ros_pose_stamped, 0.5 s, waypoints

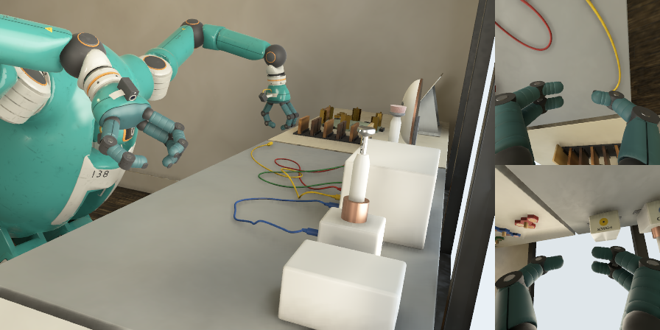R 509 -381 1003, 78 -25 -57, 30 95 1, 37, tips 0 -28 129, 12 27 130, -12 27 130. L 381 557 903, 12 10 -99, -92 39 -8, 37, tips 0 28 130, 12 -26 130, -12 -26 130. Base. Camera 872 -971 1189, -35 90 -25, 92 38 8
right_pose: {position: {x: 0.5093, y: -0.3810, z: 1.0030}, orientation: {x: 0.138, y: 0.876, z: -0.068, w: 0.458}}
right_gripper: {position: 0.0371}
right_thumb: {thumb_x: 0.0000, thumb_y: -0.0275, thumb_z: 0.1294}
right_index: {index_x: 0.0115, index_y: 0.0266, index_z: 0.1304}
right_middle: {middle_x: -0.0115, middle_y: 0.0266, middle_z: 0.1304}
left_pose: {position: {x: 0.3805, y: 0.5569, z: 0.9030}, orientation: {x: -0.554, y: 0.829, z: 0.006, w: 0.079}}
left_gripper: {position: 0.0370}
left_thumb: {thumb_x: 0.0000, thumb_y: 0.0276, thumb_z: 0.1296}
left_index: {index_x: 0.0115, index_y: -0.0265, index_z: 0.1303}
left_middle: {middle_x: -0.0115, middle_y: -0.0264, middle_z: 0.1303}
base: {forward: 0.0000, left: 0.0000, turn_left: 0.000}

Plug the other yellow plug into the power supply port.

right_pose: {position: {x: 0.5094, y: -0.3809, z: 1.0028}, orientation: {x: 0.138, y: 0.876, z: -0.069, w: 0.457}}
right_gripper: {position: 0.0366}
right_thumb: {thumb_x: 0.0000, thumb_y: -0.0273, thumb_z: 0.1291}
right_index: {index_x: 0.0115, index_y: 0.0264, index_z: 0.1303}
right_middle: {middle_x: -0.0115, middle_y: 0.0264, middle_z: 0.1303}
left_pose: {position: {x: 0.3253, y: 0.6502, z: 0.8802}, orientation: {x: -0.671, y: 0.736, z: 0.022, w: 0.080}}
left_gripper: {position: 0.0371}
left_thumb: {thumb_x: 0.0000, thumb_y: 0.0277, thumb_z: 0.1291}
left_index: {index_x: 0.0115, index_y: -0.0266, index_z: 0.1300}
left_middle: {middle_x: -0.0115, middle_y: -0.0263, middle_z: 0.1304}
base: {forward: 0.0001, left: 0.0000, turn_left: 0.000}
